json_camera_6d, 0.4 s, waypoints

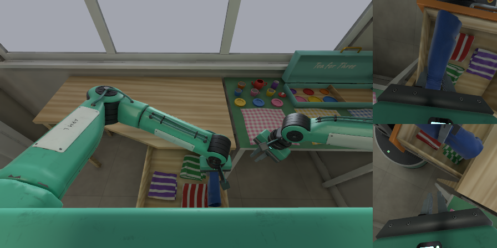R 286 136 616, -23 60 77, -60 -71 37, 13. L 113 206 625, 7 62 78, -100 4 6, 33. Base. Head 0 52. Camera 1401, 0 -61 -79
{"right": {"position": [0.286, 0.136, 0.616], "rotation": [-0.768, 0.375, -0.518, -0.598, -0.710, 0.371], "gripper": 0.013}, "left": {"position": [0.113, 0.206, 0.625], "rotation": [0.000, 0.786, -0.618, -0.997, 0.044, 0.056], "gripper": 0.033}, "base": [0.000, 0.000, 0.000], "head": [-0.002, 0.907]}

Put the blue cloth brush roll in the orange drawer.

{"right": {"position": [0.286, 0.136, 0.616], "rotation": [-0.768, 0.376, -0.518, -0.598, -0.710, 0.372], "gripper": 0.013}, "left": {"position": [0.120, 0.260, 0.705], "rotation": [-0.002, 0.790, -0.613, -0.997, 0.047, 0.063], "gripper": 0.030}, "base": [0.000, 0.000, 0.000], "head": [-0.002, 0.907]}
